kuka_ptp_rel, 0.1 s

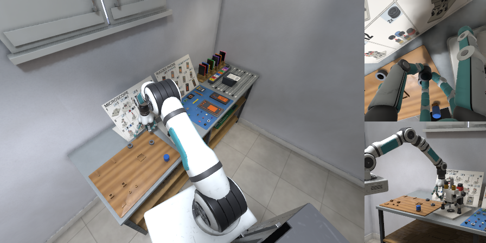R joints -3 58 76 0 46 154, 702 37 78, 0 0 -100, -87 -49 0, 24, tips 0 -19 146, 98 -32 141, 12 17 146, -12 17 146, -100 -32 140. Torso joints 721. Base. Camera 13 150 904, 58 -31 -75, -48 -88 0

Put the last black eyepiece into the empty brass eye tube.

PTP_REL {A1 0.29, A2 -2.48, A3 1.05, A4 -0.03, A5 1.36, A6 0.57}
GRIP(9.2)
SET_index({index_x -1.4, index_y 0.6, index_z 0.7})
SET_middle({middle_x -0.5, middle_y -0.8, middle_z -0.9})
SET_little({little_x -0.6, little_y -0.3, little_z -1.1})
